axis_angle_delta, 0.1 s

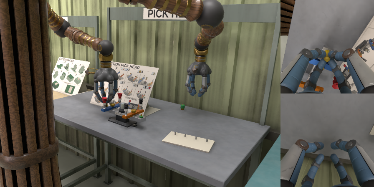R 786 -318 137, 0 0 -100, 54 84 0, 35, tips 0 -27 179, 27 0 179, 0 27 179, -28 0 179. L 419 45 101, 0 0 -100, 33 94 0, 16, tips 0 18 178, 19 1 178, -1 -18 178, -17 0 178. Base. Camera -524 -940 507, 76 60 -26, 63 -78 3

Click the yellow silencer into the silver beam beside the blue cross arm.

right position: 1.5 4.6 -0.3; rotation: 0.05 -0.02 -1.00 0.4; gripper: 3.6; thumb: 0.0 0.0 0.0; index: 0.0 0.0 0.0; middle: 0.0 0.0 0.0; ring: 0.0 0.0 0.0
left position: 0.0 0.0 1.0; gripper: 2.2; thumb: 0.0 0.4 0.0; index: 0.4 0.0 0.0; middle: 0.0 -0.4 0.0; ring: -0.4 0.0 0.0
base: 0.0 0.0 0.0
